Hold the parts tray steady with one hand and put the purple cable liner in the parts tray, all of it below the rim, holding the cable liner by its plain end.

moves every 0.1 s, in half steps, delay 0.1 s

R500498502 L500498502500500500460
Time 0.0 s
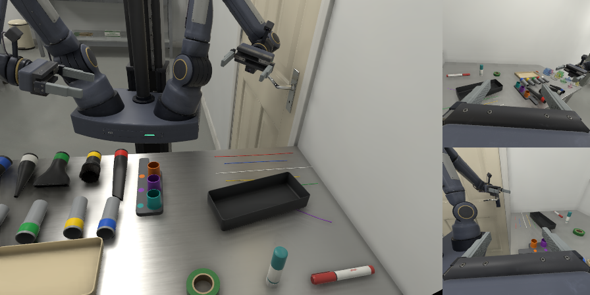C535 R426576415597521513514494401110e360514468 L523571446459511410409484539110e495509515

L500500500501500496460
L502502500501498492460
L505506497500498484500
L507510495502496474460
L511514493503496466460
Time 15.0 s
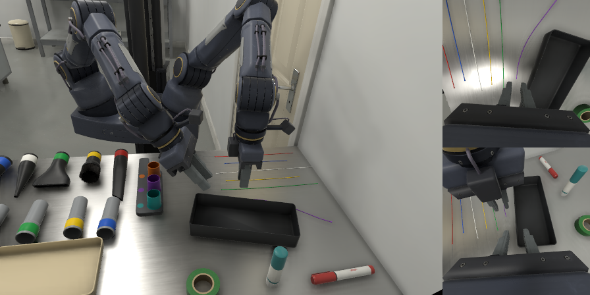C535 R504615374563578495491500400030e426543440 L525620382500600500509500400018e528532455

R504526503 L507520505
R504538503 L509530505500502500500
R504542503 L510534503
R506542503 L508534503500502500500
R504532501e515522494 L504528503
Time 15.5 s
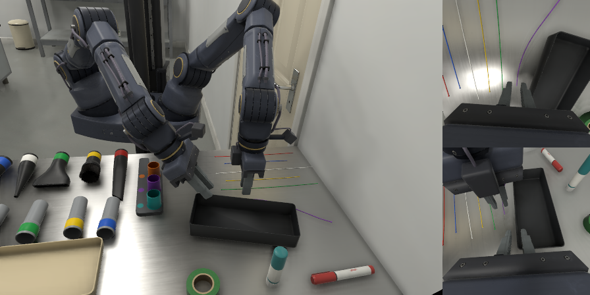C535 R505624375562578495491500400020e427547438 L528627382500600500508500400018e529534453

R502518500498500500480 L502522502
R500506502 L500516502
R497500504500500500500 L497510504
R498498502
hold
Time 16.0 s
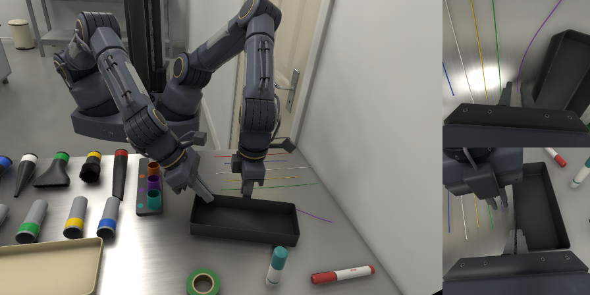C535 R506628375562578495492500400003e429549437 L528632382500600500507500400018e530536452

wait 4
L498500500
L498502498
L498504498
L498504500
L498506502
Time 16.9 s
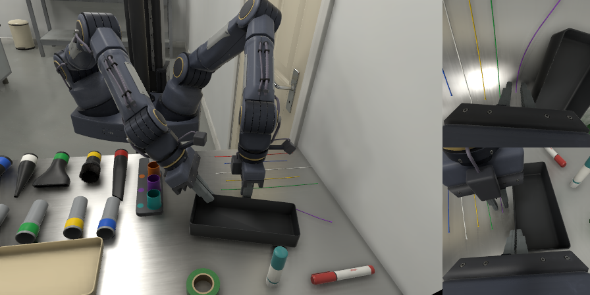C535 R506628374562578495492500400002e429550437 L528632382500600500507500400018e531537451

L498506502
L500506502
L498498502
hold
hold
hold
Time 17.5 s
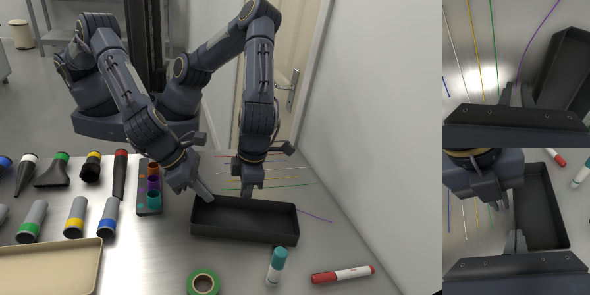C535 R506628374562578495492500400002e429550437 L528634382500600500507500400018e531537450

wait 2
L499498504
L499500504500500500497
hold
L498500502500500500496
hold
L498500502500500500497
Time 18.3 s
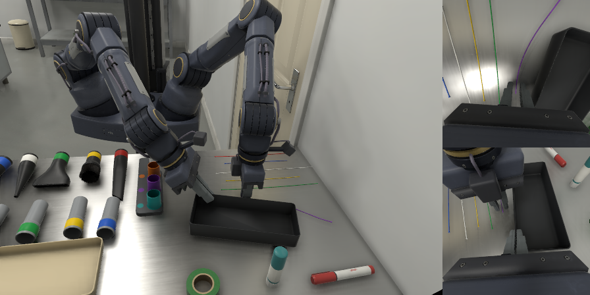C535 R506628374562578495492500400002e429550437 L528634382500600500507500400014e531537451

hold
L500500502500500500497
hold
L498500502500500500497
hold
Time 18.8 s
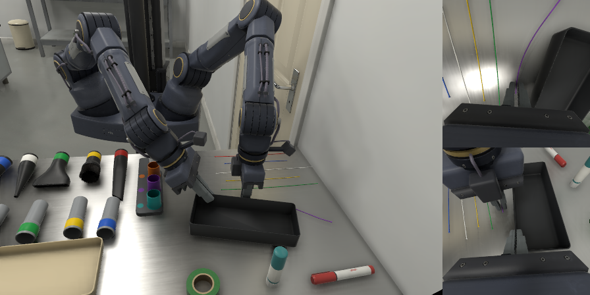C535 R506628374562578495492500400002e429550437 L528634382500600500507500400001e531537451

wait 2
L498492502
L498482502
L498464502
L498448500
L500438498
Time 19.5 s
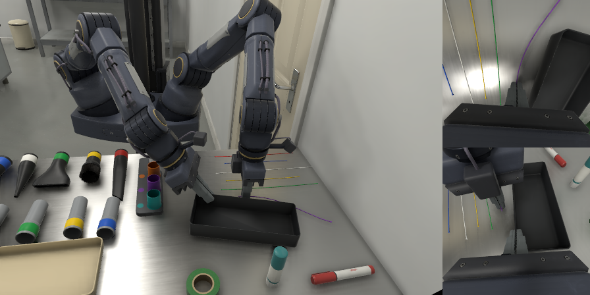C535 R506628374562578495492500400002e429550437 L528630382500600500507500400001e530536452

L501432494
L502426488
L504424482
L507424481
L504434482
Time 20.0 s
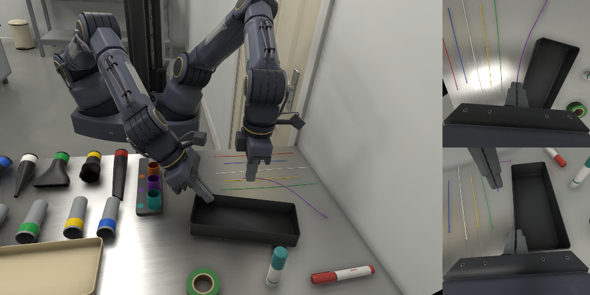C535 R506628374562578495492500400002e429550437 L529612379500600500507500400001e528532455

L502452486
L501468492
L500484498
hold
hold
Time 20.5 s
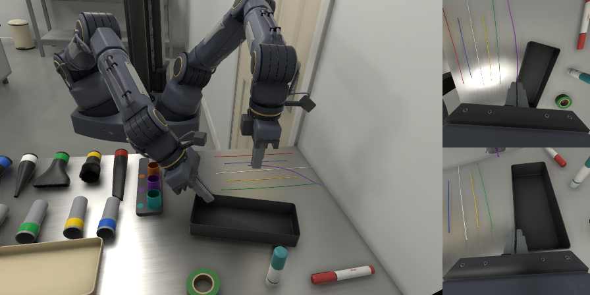C535 R506628374562578495492500400002e429550437 L530601376500600500507500400001e526531453

L498498502
hold
hold
hold
hold
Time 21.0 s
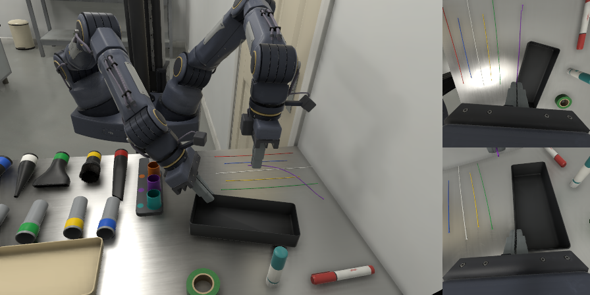C535 R506628374562578495492500400002e429550437 L530601376500600500507500400001e526531453

hold
hold
hold
hold
hold
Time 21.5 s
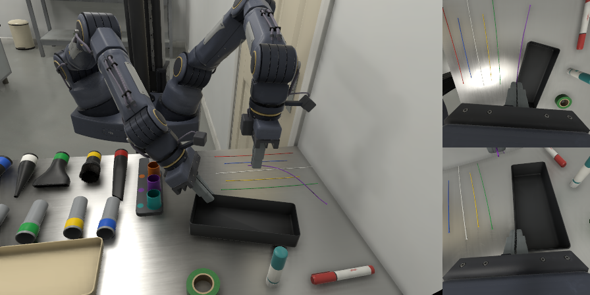C535 R506628374562578495492500400002e429550437 L530601376500600500507500400001e526531453

hold
hold
hold
hold
hold
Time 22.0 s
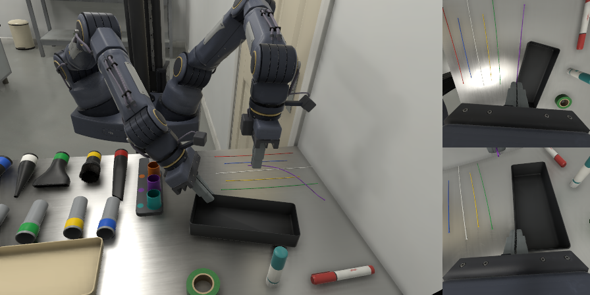C535 R506628374562578495492500400002e429550437 L530601376500600500507500400001e526531453

hold
hold
hold
L505490497500494500500
L514482490500484500500
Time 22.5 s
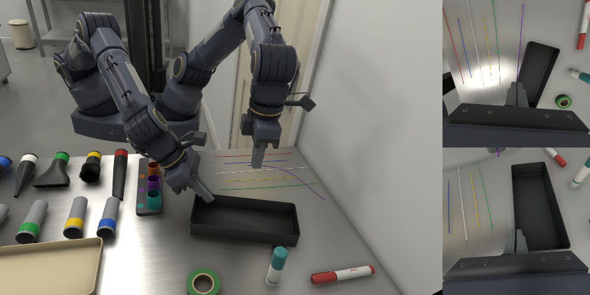C535 R506628374562578495492500400002e429550437 L530601376500600500507500400001e526531453

L523474481500474500500
L530468476500466498500
L532464474500462498500
L528466475500462500500
L523474483498460500500
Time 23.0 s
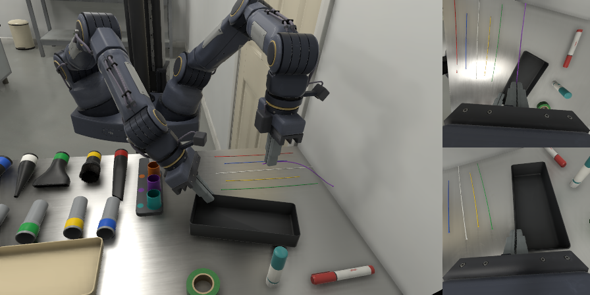C535 R506628374562578495492500400002e429550437 L537594369500600500534500406001e525535448

L514484490498458500500
L506490497500452500500
L500494500500446500500
L498498502500438498500
L498498502500430498500
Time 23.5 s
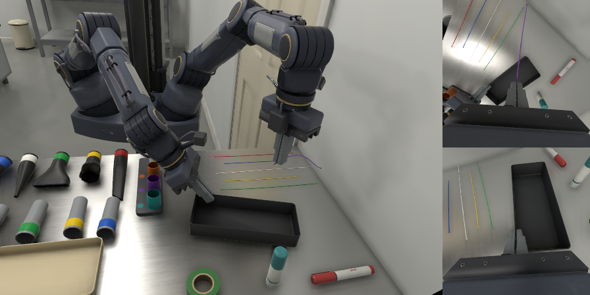C535 R506628374562578495492500400002e429550437 L540591367500600500571500430001e523537444

L498498502500426500500
L498498502500424500500
L497496504500424500500
L497498504500430500500
L498498502498436500500
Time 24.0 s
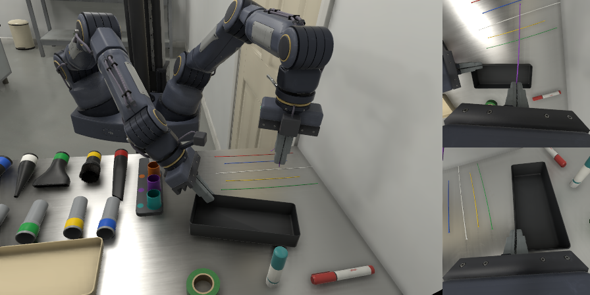C535 R506628374562578495492500400002e429550437 L540591367500600500599500489001e521537443

L500498502498444500500
L505498497497452506500
L512498487492460511500
L518500484490464513500
L518500484490464513500
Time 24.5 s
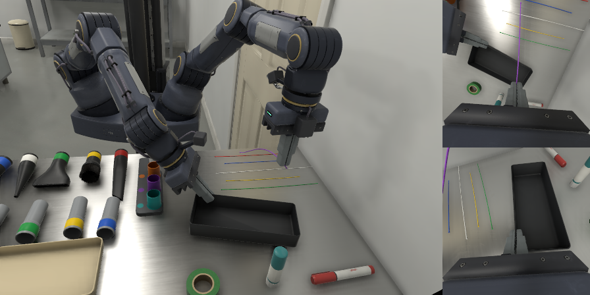C535 R506628374562578495492500400002e429550437 L542591365495600496594506534001e521537442

L516500484490464513500
L518498484490464511500
L518498484488464511500
L518498484488464513500
L518498484488464513500
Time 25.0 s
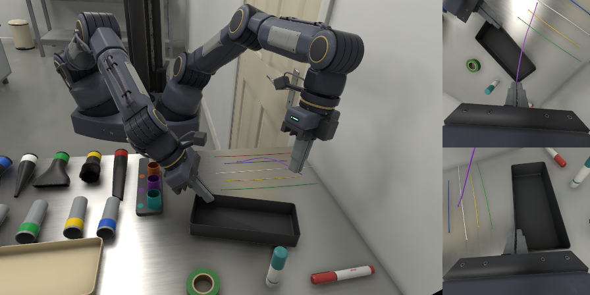C535 R506628374562578495492500400002e429550437 L548592360487598484576520562001e525541442

L519498482490464513500
L519500482490464513500
L516500484490464513500
L510504487488462511500
L502510488489462509500e511484524
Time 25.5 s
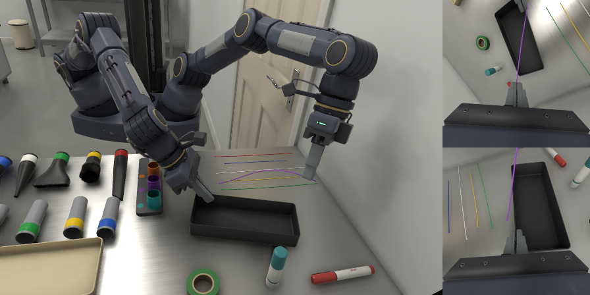C535 R506628374562578495492500400002e429550437 L553592355483594471549534581001e528543442

L493520491487464506500
L487530492487466504500
L482542498494476501500
L482554502498484500500
L486560502500486500500
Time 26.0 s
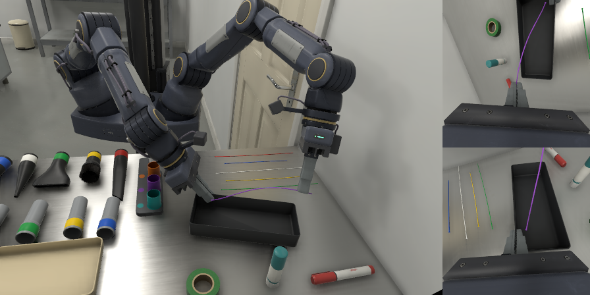C535 R506628374562578495492500400002e429550437 L551600353489591459523542588001e529537449

L488556502498484500500
L490550503500480500500
L491544505500478500500
L494538503500480500500
L495532503500486498500
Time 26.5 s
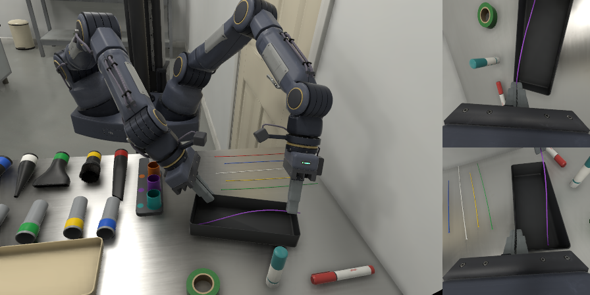C535 R506628374562578495492500400002e429550437 L548615353496591458508542590001e527536448

L498522502500492498500
L498514502500496500500
hold
hold
hold
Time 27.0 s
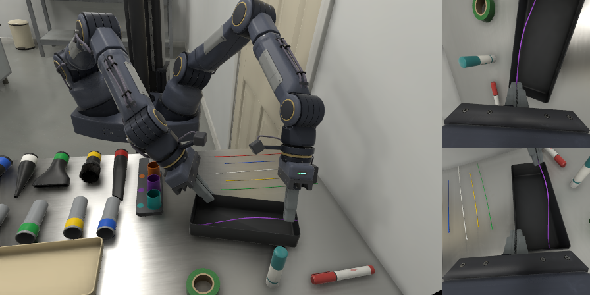C535 R506628374562578495492500400002e429550437 L548620353499591458503542591001e526537447

hold
L498498502500504500500
L500498502500510500500
L502498502500518500500
L503496505498526500500
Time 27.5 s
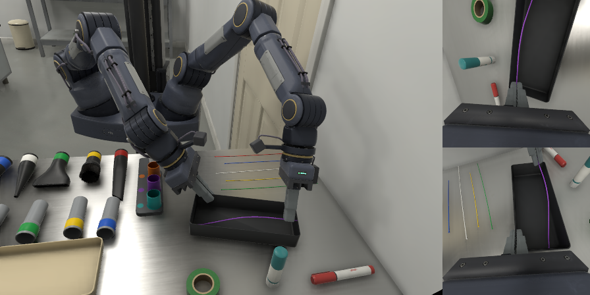C535 R506628374562578495492500400002e429550437 L548620353496591458507542590001e527537447

L501498504500532500500
L499500504500534500500
L495504503500534500500
L493506505498532500500
L495514503500520500500
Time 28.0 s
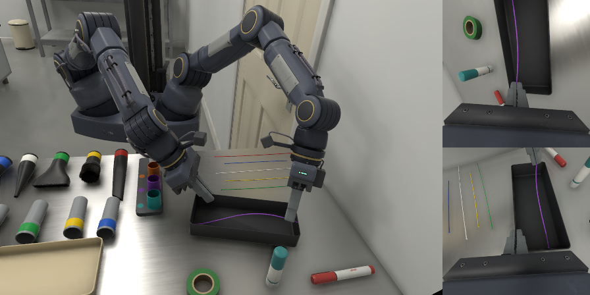C535 R506628374562578495492500400002e429550437 L549620353484591461533542584001e532542447

L498520502500504500500
L498524500500490500500
L498528502500482500500
L498526502500478500500
L498522500500476500500
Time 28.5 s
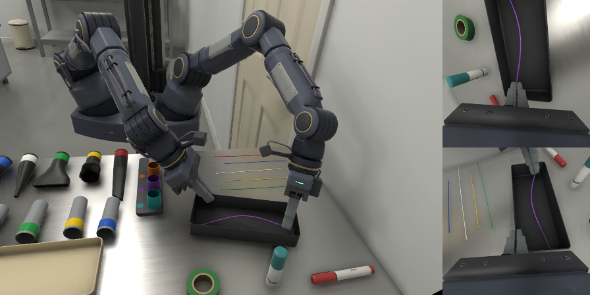C535 R506628374562578495492500400002e429550437 L548627353485591460531542585001e533544446

L498516500500480500500
L498510502500488498500
L500502502498494498500
hold
hold
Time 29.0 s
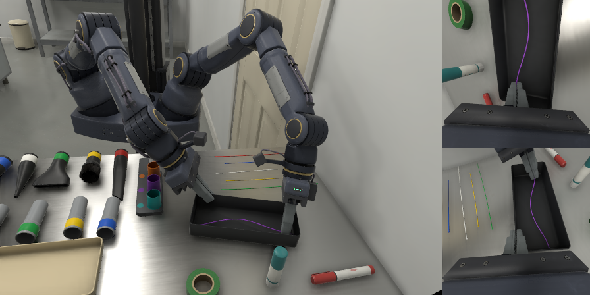C535 R506628374562578495492500400002e429550437 L549630353491591459520542588001e532543445

hold
hold
L498498502500500500512
hold
hold
hold
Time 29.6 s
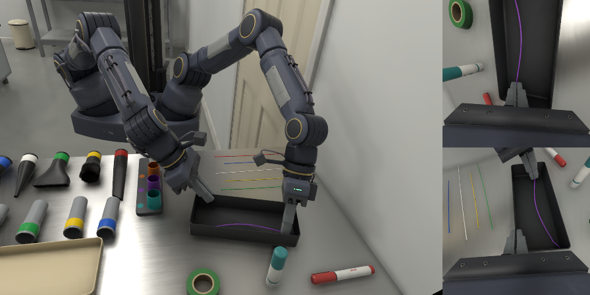C535 R506628374562578495492500400002e429550437 L549630353491591459520542588001e532543445

hold
hold
L497492504
L499484506
L501470510
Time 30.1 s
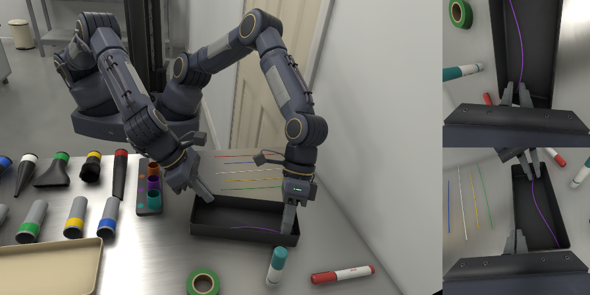C535 R506628374562578495492500400002e429550437 L549630353491591459520542588013e532543445

L500452514
L500438518500498500500
L499430522498492498500
L497432534495484495537
L497436550491474493500
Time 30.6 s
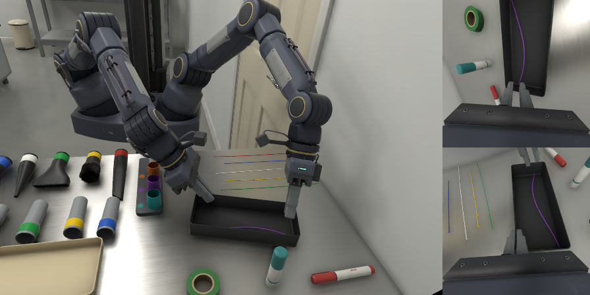C535 R506628374562578495492500400002e429550437 L549618357492590458518543589013e529536451

L497444566489468490500
L498450576489466490500
L497454580489466490500
L497458578491468491500
L497466564493474493500
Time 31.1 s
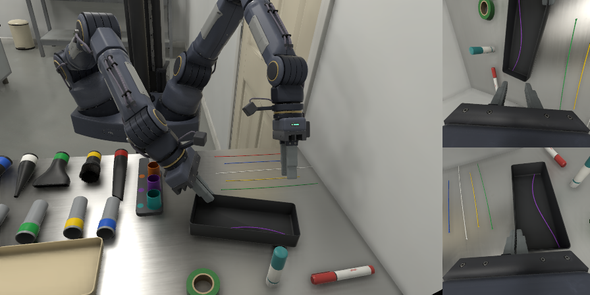C535 R506628374562578495492500400002e429550437 L549604373512586450497551586044e519519470

L500476544495480495500
L501486524496488497500
L498494512
hold
hold
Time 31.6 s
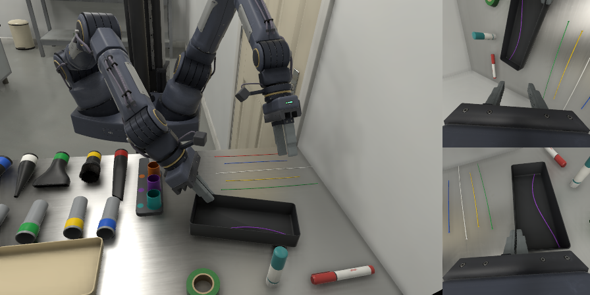C535 R506628374562578495492500400002e429550437 L549599383523583448486555582050e515513480

hold
R499498504500498500500
R503498508500494500500
R508498515500486500500
R513498522500480500500
R517498526500474500500
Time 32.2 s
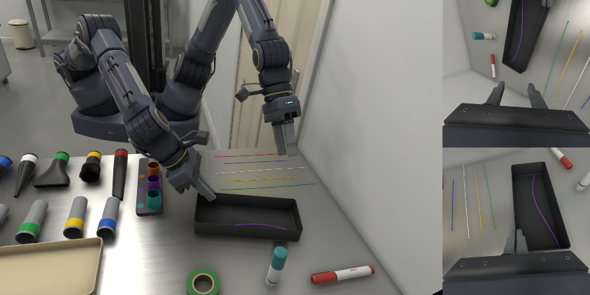C535 R508628376563578499498500400002e430551437 L549599384523583449486555582050e515513480

R518498529500470500500
R516498528500472500500
R515498524500476500500
R510498517500484500500
R505498511500490500500
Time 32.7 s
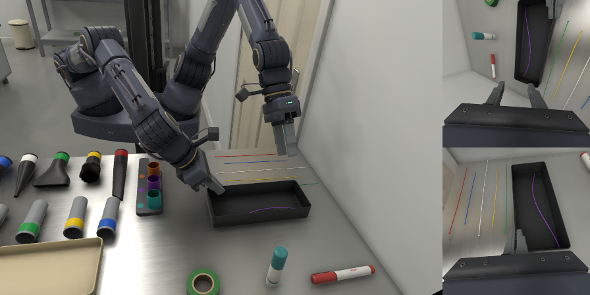C535 R512628382561578514522500402002e431557434 L549599383523583449486555582050e515513480

hold
R497498504
hold
hold
R498498502500500500522
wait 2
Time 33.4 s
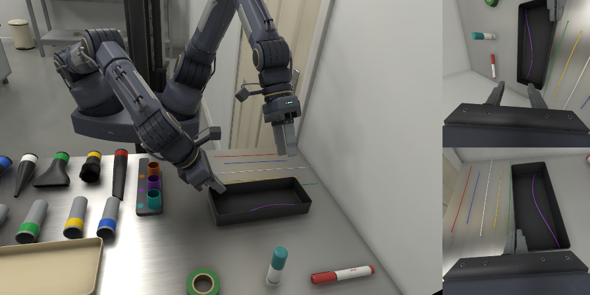C535 R513628383561578516525500403002e432558434 L549599384523583449486555582050e515513480

hold
hold
hold
R498496502
R496488501
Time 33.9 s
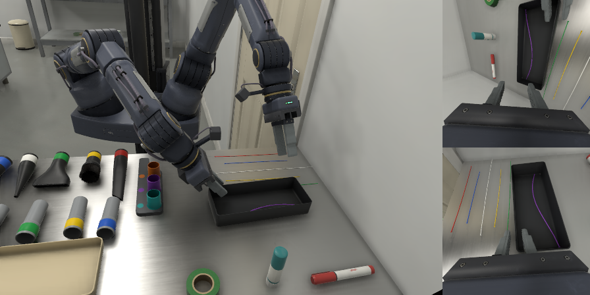C535 R513628383560578516525500403024e432558434 L549599383523583449486555582050e515513480

R494476501
R490456501
R486438502
R475424505
R464420511
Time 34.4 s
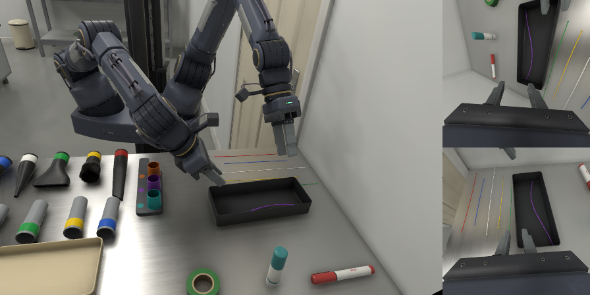C535 R511617383561578516525500403024e430554435 L549599383523583449486555582050e515513480

R456418514
R455430516
R464448513
R476468511
R487484506
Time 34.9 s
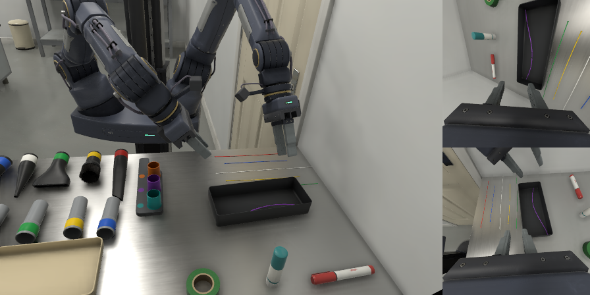C535 R501600386561578515525500403024e422539440 L549599384523583449486555582050e515513480

hold
hold
hold
hold
hold
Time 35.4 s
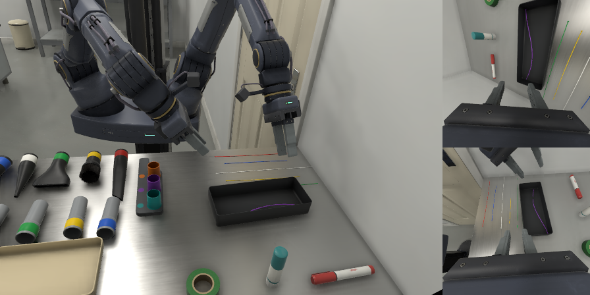C535 R500599386560578516525500403024e421538441 L549599383523583449486555582050e515513480

hold
hold
hold
hold
hold
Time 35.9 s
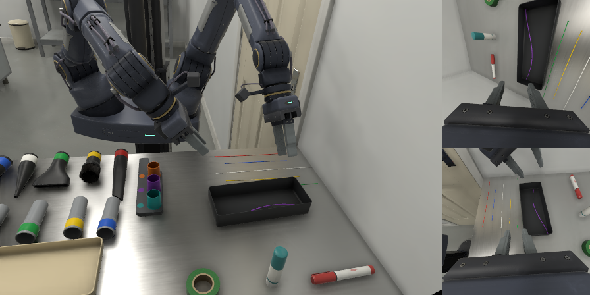C535 R500599386560578516525500403024e421538441 L549599383523583449486555582050e515513480

done
